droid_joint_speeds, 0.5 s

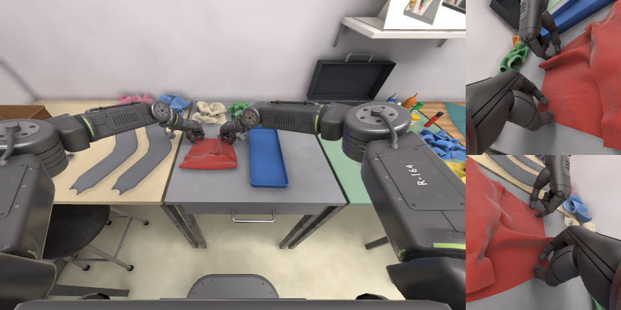R joints 91 16 -112 69 107 -30 -12, 620 22 791, 3 5 -100, 54 84 6, 2, tips 13 29 102, 14 52 104, 5 36 59, -8 34 53, -18 33 48. L joints 89 37 -108 71 123 -38 -43, 626 148 792, 3 -6 -100, -51 86 -6, 3, tips 13 -29 103, 13 -53 104, 5 -36 60, -8 -33 54, -18 -33 48. Torso joints 602. Base. Head 0 49. Camera 132 1 1269, 66 0 -75, 0 -100 0

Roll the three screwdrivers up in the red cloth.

[0.00, 0.00, -0.01, 0.03, -0.03, 0.04, 0.04, 1.00, 0.001, 0.028, -0.007, 0.003, -0.027, -0.007, 0.000, 0.000, -0.008, 0.000, 0.001, -0.005, 0.002, 0.001, -0.005, -0.01, 0.00, 0.00, 0.03, -0.01, 0.02, 0.02, 0.94, 0.001, -0.006, 0.000, 0.001, 0.003, 0.000, 0.000, 0.000, 0.001, 0.000, 0.000, 0.001, 0.000, 0.000, 0.000, 0.000, 0.000, 0.000, 0.000, 0.00, 0.00]
